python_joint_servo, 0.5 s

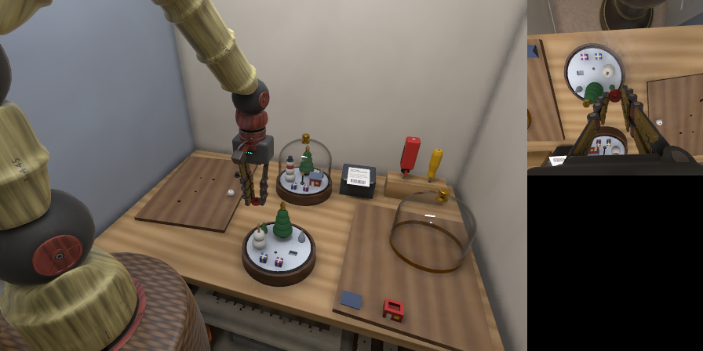R joints 23 -1 38 106 1 36 -19, 445 -172 188, 1 1 -100, 8 100 1, 25. Torso joints 285. Base. Camera -164 -379 668, 81 24 -54, 27 -96 -3
arm.servo_j([0.401, -0.018, 0.661, 1.856, 0.016, 0.636, -0.338])
arm.gripper.move(0.025)
torso.move(0.285)
base.move(0.000, 0.000, 0.000)

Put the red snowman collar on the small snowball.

arm.servo_j([0.466, -0.056, 0.686, 1.918, 0.000, 0.596, -0.391])
arm.gripper.move(0.015)
